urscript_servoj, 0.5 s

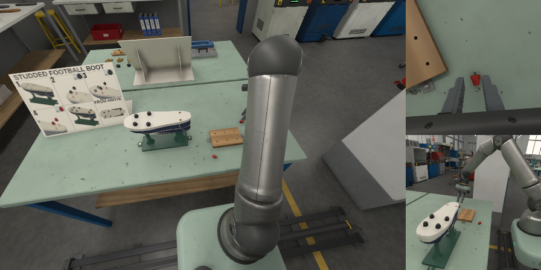R joints 7 34 -26 101 41 59 -125, 531 -163 57, 12 33 -94, 94 -34 0, 26. Torso joints 448. Camera 6 138 632, 60 -10 -79, -16 -99 0
servoj([0.1262, 0.5926, -0.4543, 1.7661, 0.7125, 1.0308, -2.1811])
rq_move(196)
set_torso([0.448])

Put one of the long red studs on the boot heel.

servoj([0.1551, 0.6495, -0.4207, 1.7617, 0.7352, 0.9925, -2.2381])
